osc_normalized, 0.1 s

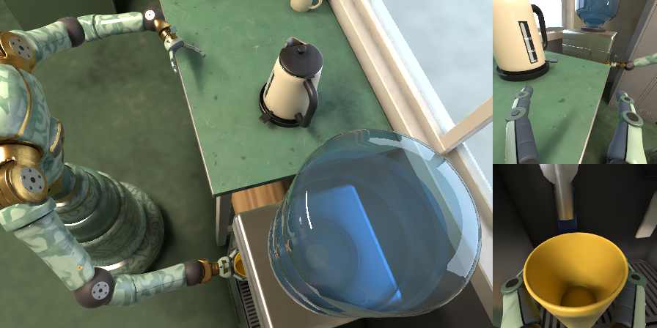R 506 -399 777, 97 -9 -21, -9 -100 0, 61, tips 0 -36 96, 0 35 97. L 474 178 968, 42 -89 -17, -91 -42 0, 83, tips 0 50 96, 0 -49 97. Camera 370 -518 1820, 18 37 -91, 96 -28 8

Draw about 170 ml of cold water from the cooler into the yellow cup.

[0.037, -0.002, 0.003, -0.003, 0.006, 0.001, -0.10, 0.000, 0.000, 0.000, 0.000, 0.000, 0.000, 0.000, 0.000, 0.000, 0.000, 0.000, 0.000, -1.00, 0.000, 0.000, 0.000, 0.000, 0.000, 0.000]
